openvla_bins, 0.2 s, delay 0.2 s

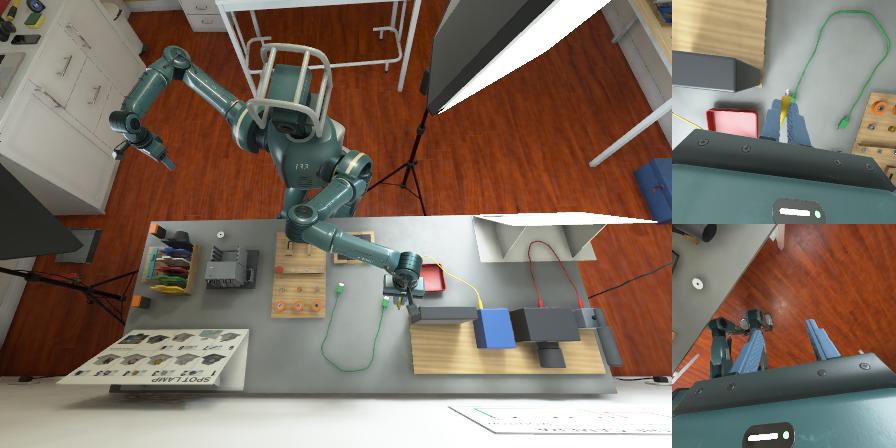R -615 -221 1103, 4 38 92, -85 -48 23, 60. L 195 235 947, 5 61 79, -99 -7 11, 11. Base. Camera 1143, -4 -38 -92

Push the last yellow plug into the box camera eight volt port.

128 128 128 128 128 128 138 163 122 128 127 131 124 0 128 128 128
